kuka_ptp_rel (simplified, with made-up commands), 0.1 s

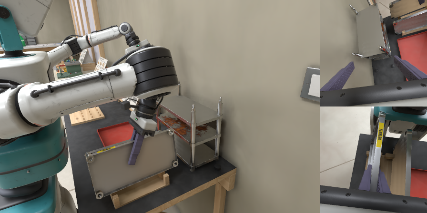R joints 105 25 -119 102 121 -78 -116, 330 -117 147, -41 -7 -91, -3 100 -6, 14. L joints 110 52 -96 81 116 -73 -65, 586 233 361, 30 -46 -84, -95 -3 -32, 127. Torso joints 385. Base. Camera 192 -678 582, 39 84 -38, 89 -44 -5

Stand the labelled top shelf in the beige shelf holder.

R: PTP_REL {A1 -0.11, A2 0.02, A3 -0.04, A4 0.05, A5 -0.12, A6 0.10, A7 0.04}
R: GRIP(0.0)
